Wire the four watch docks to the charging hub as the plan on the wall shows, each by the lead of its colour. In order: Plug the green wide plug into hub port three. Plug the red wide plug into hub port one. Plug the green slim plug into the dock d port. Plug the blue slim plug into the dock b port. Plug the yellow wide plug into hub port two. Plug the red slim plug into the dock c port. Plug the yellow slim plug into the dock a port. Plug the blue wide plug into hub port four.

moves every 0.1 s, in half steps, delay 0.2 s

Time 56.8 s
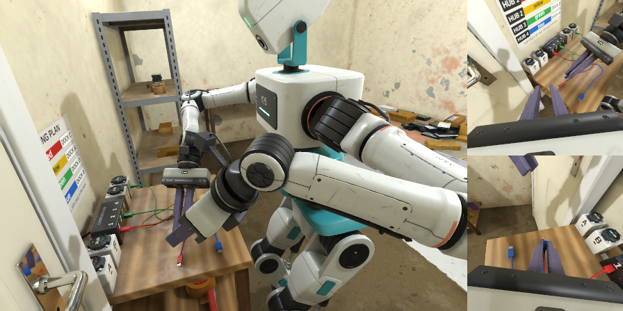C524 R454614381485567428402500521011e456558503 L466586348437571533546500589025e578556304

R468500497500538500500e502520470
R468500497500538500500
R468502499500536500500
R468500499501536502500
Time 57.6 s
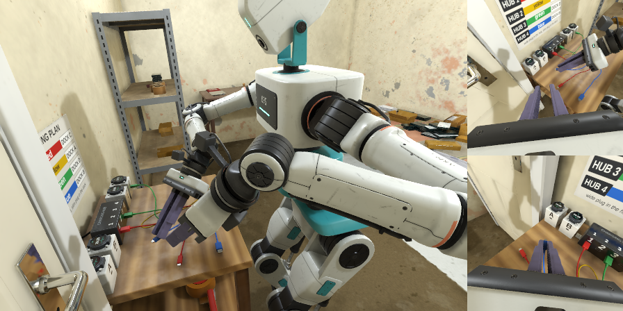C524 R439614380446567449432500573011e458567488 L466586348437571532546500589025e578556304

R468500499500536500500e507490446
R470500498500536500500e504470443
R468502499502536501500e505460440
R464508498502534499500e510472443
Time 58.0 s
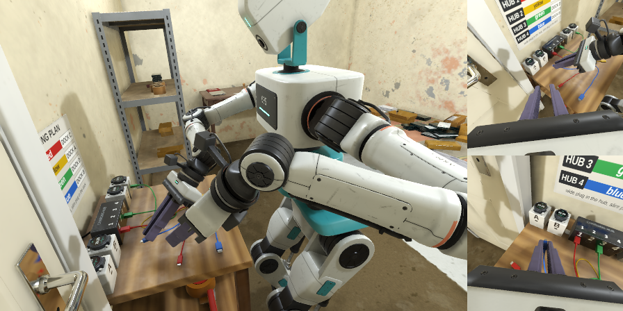C524 R432614380434567466455501589011e460566476 L466586348437571532546500589025e578556303

R462514497500526500500e513492459
R465518496500516500500e510494470
R477514494e504490484
R488508495e500490494
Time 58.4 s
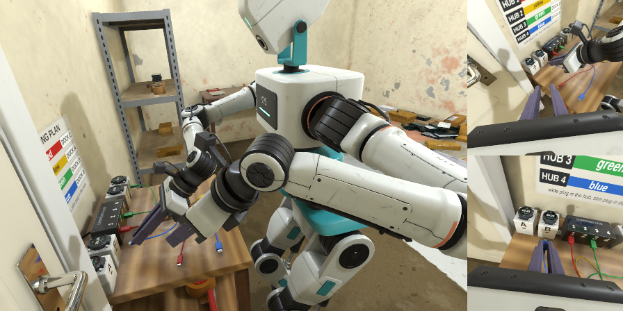C524 R425617380429567480473500596011e462562466 L466586348437571532546500589025e578556304

R491504496498500501500e499492498
R491500498
R495500497
R498500499
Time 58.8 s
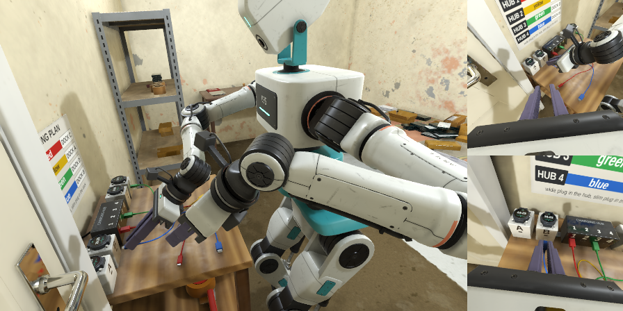C524 R421618379428567481475500597011e462560465 L466586348437571532546500589025e578556304

hold
hold
R496502499
R489502497
R488500495
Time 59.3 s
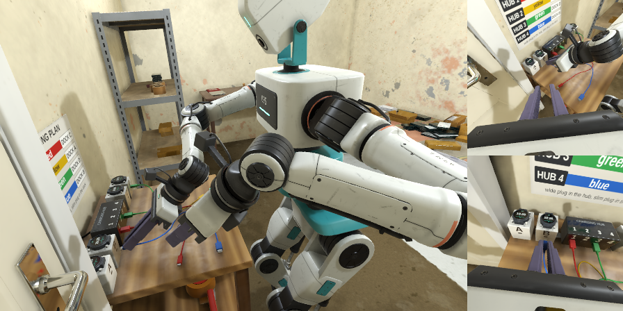C524 R421618379428567481474500597011e462560465 L466586348437571533546500589025e578556304

R489500497
R486500496
R482500497
R478500496
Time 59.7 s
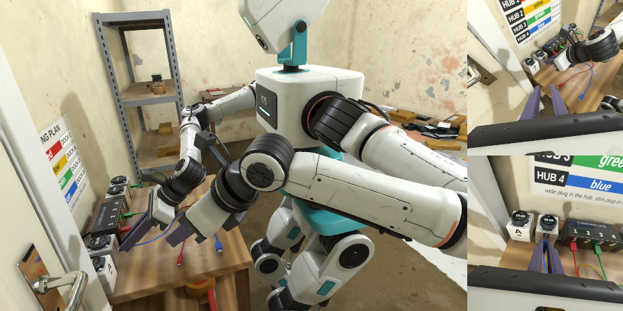C524 R419619378428567481474500597011e463560464 L466586348437571532546500589025e578556304

R476500495
R478500496
hold
R494500502
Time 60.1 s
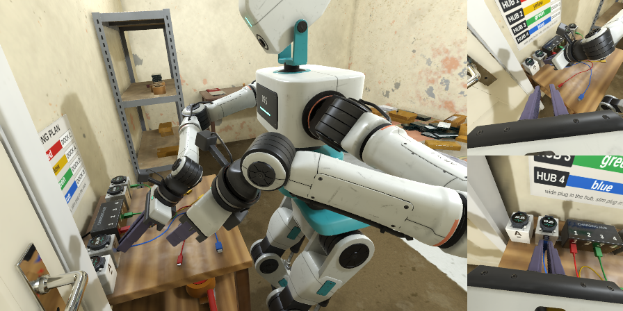C524 R417619377429568481475500597011e463560464 L466585348437571532546500589025e578556304

R503500503
R505500503
R505500503
hold
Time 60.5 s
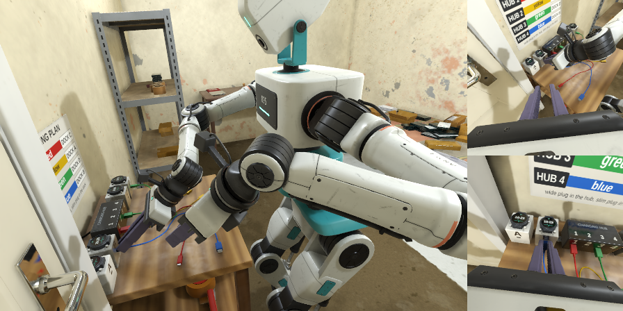C524 R417619377428567480474501597011e462560465 L466586348437571533546500589025e578556304

hold
R505500503502500499510
R505500503502500499508
hold
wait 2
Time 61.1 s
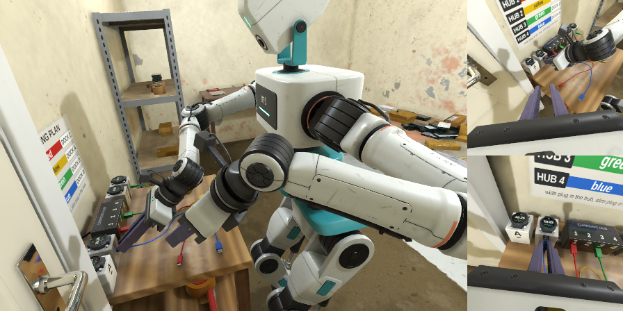C524 R418619378428567480474500597019e463560465 L466586348437571533546500589025e578556304

hold
R502494501 L500500500500500500505
R504484501
R507472510 L498502507500504500500
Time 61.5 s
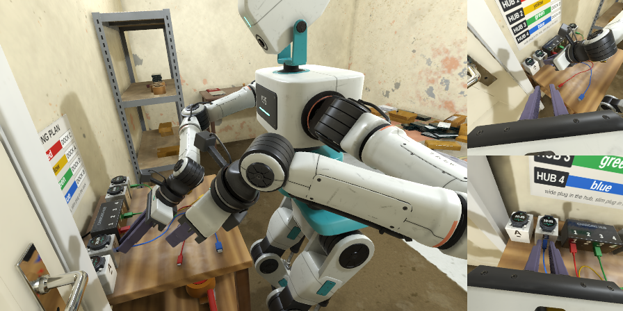C524 R418618378428567481474500597019e462560465 L466586348437571533546500589025e578556304

R512460526500496500500 L495506520500510500500
R512454549500490500500 L490512545500518500500
R509460574501486498500 L485518571500530500500
R505470590501484498500 L483522586500536500500
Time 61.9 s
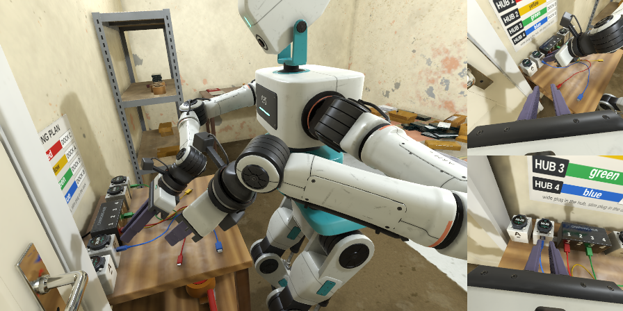C524 R421610384429567478470500595019e459556473 L465587353440571537553500585030e574553302

R505476594499482498500 L484524588500538500500
R505480594501482498500e493474621 L484522588501538502500
R505482594501484498500 L484522588501538502500
R505482594502484499500 L483522586500538500500e398450507
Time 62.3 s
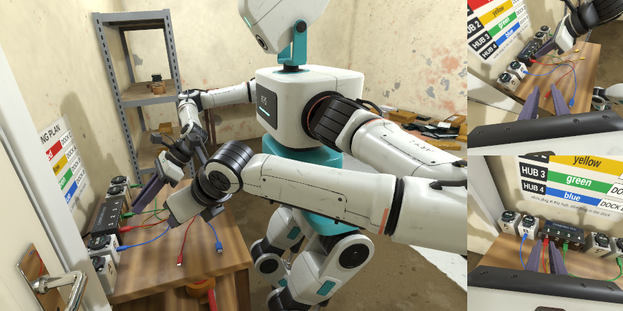C524 R422603407434568468456500590019e455550499 L461593375455571555577500564030e558543299

R505480594502482499500 L484522588502538499500
R505482594501482498500 L483520586501538502500
R504482593501482498500e552480620 L483522586501538502500
R504480593501482498500e567478614 L483522586500538500500
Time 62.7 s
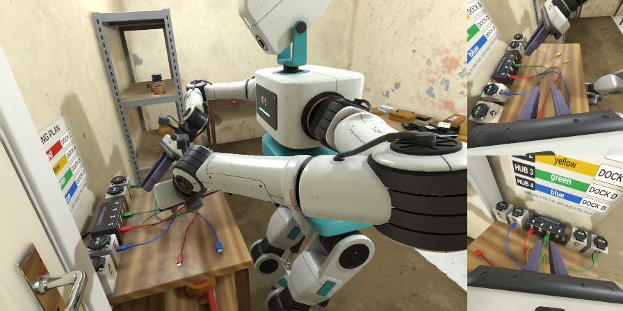C524 R423599425438568461446500584019e461547526 L457597392471571564591500541030e534534302

R505480594501482498500e577480609 L483524586500538500500
R507480594501482498500e584486596 L483524586502538499500
R506480592502484499500e592488588 L483522586502536501500
R504482593502482499500e595494576 L483522586501536502500
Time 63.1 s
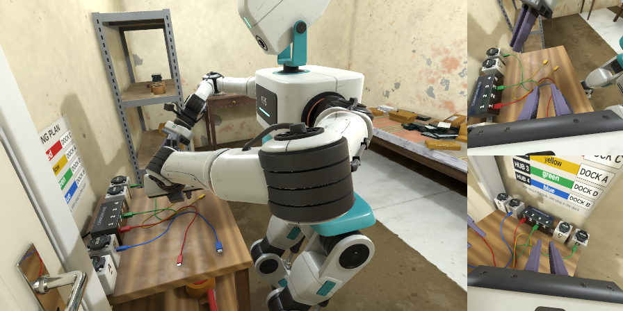C524 R425594449446569452434500575019e478543551 L453603414494570571600499509030e510534313

R504482593501482498500e596504564 L485522584500538500500
R505480594501482498500e592502550 L483520586501538502500
R504482593502482499500 L483526584501536502500
R504480593502482499500 L483526584500536500500
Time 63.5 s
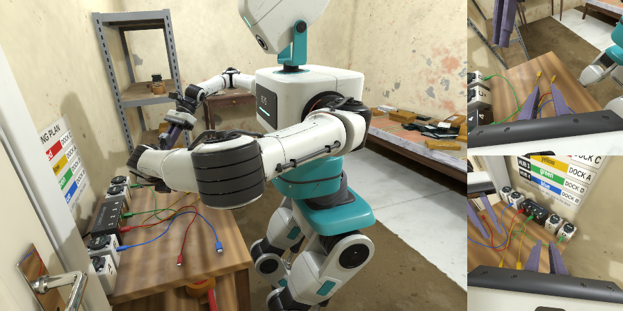C524 R426590470453570446424500565019e500543566 L450608433515570569598500479030e491542330

R506482592502482499500 L483528584500536500500
R506484577502484499500 L485530571501530502500
R504488551502488499500 L489532549501520502500
R503494526 L493526525501510502500
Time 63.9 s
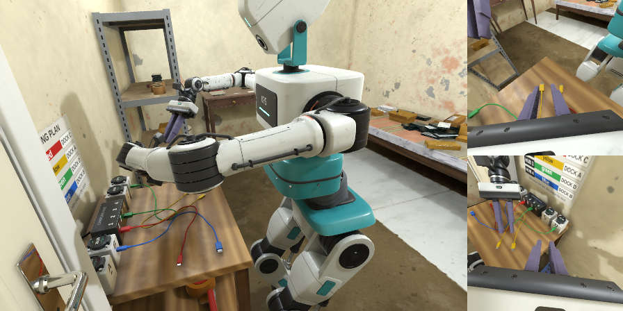C524 R427586487459570442418500557019e514545571 L447614449532570564590499456030e479550355

L496516507
R500500500500498500500 L498508501
hold
hold
